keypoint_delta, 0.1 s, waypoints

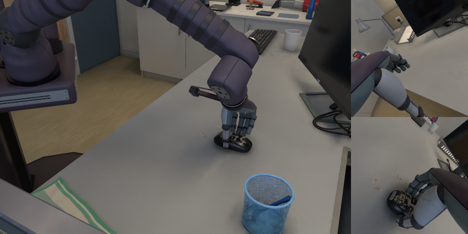R 152 488 722, 0 100 0, 47 0 88, 52, tips 15 6 140, 21 74 141, 4 74 141, -13 72 136, -27 70 121. L 43 230 1164, 0 100 0, -96 0 -27, 114, tips 15 24 137, 21 -109 141, 4 -109 141, -13 -110 136, -28 -111 118. Camera 510, 0 50 86, 100 0 0

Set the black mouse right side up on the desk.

R500501500507499512493499487t500514499i500492499m500495499r500499500l500501500 L500500500499500499499500500
